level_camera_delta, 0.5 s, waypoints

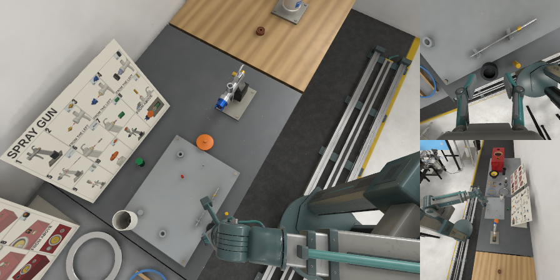R 16 809 -14, -15 99 8, 85 8 53, 56. Base. Camera 856, 0 95 32, 100 0 0

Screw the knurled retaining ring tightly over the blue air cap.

R494525502503501500500 B500500500
